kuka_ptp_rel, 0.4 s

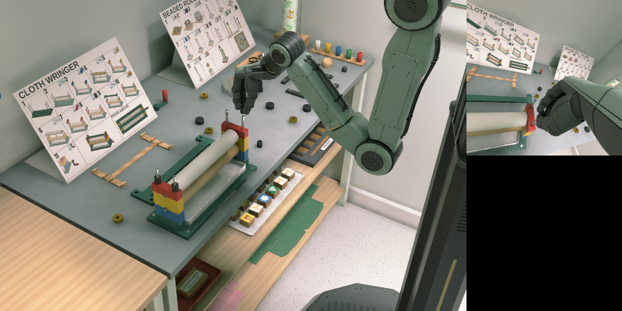R joints 18 -3 137 -13 -99 30, 474 -152 227, 12 10 -99, 62 -78 0, 8, tips 19 43 149, 31 69 150, 8 69 150, -13 52 67. Torso joints 731. Base. Camera 206 1189 1119, 17 -77 -62, -98 -22 0

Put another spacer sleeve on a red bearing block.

PTP_REL {A1 -1.82, A2 1.10, A3 -1.17, A4 -2.87, A5 -1.80, A6 0.01}
GRIP(0.0)
SET_thumb({thumb_x 1.3, thumb_y 0.2, thumb_z -0.6})
SET_middle({middle_x 0.3, middle_y -1.1, middle_z -0.4})
